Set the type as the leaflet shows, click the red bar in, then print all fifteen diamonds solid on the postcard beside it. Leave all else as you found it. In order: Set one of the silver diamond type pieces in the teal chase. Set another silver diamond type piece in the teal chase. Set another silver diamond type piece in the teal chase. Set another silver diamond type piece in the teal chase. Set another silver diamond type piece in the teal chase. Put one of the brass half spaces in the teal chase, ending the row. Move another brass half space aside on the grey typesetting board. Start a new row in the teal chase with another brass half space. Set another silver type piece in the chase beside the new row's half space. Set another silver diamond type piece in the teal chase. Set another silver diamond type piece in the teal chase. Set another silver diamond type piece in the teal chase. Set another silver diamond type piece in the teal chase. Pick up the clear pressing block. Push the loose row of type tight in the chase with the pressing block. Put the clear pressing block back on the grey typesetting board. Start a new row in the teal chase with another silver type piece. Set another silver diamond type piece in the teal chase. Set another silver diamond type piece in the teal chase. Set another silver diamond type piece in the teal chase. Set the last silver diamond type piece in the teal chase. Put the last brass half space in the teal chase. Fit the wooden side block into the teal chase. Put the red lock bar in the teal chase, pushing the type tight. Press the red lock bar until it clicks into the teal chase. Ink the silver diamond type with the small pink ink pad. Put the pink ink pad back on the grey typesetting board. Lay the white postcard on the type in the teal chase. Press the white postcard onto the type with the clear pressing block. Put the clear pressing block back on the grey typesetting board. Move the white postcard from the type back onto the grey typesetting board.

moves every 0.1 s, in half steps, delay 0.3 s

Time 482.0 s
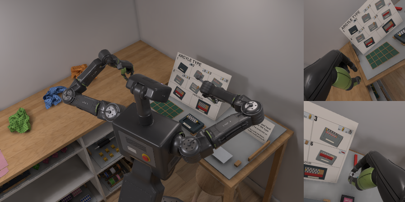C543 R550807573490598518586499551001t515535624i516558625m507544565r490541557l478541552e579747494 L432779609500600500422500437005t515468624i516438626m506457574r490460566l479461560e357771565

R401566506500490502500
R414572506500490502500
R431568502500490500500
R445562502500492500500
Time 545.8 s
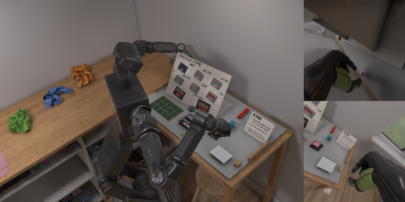C543 R545779485500600500582500557005t515532624i515561625m506543574r490541566l479539559e480771426 L541842684543589515462503593015t515474625i515433626m507457574r491460566l479461559e446776682

L502496502492476514500
L500496500496486509500
L498496500498494502500
hold
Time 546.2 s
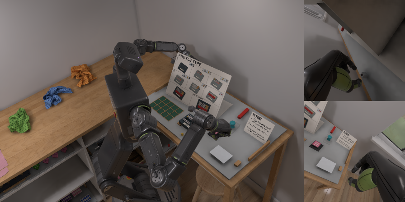C543 R545779485500600500582500557005t515532624i515561625m506543574r490541566l479539559e480771426 L541842684532593516446504584015t515475625i515433626m507457574r491460566l479461559e446774682

hold
hold
hold
L504508499
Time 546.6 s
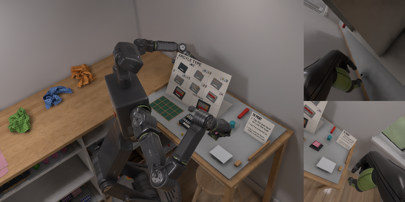C543 R545779485500600500582500557005t515532624i515561625m506543574r490541566l479539559e480771426 L541842684529594516442504582015t515475625i515433626m507457574r491460566l479461559e447773682

L506518501
L504524499e517506495
L500522500e509508496
L498518500e506510497
L498514500
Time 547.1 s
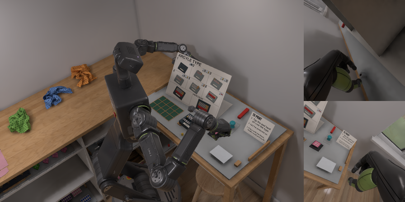C543 R545779485500600500583500557005t515532624i515561625m506543574r490541566l479539559e480771426 L542844684528595516442504582015t515475625i515433626m507457574r491460566l479461559e449775681

L500506500
L500504498
hold
hold
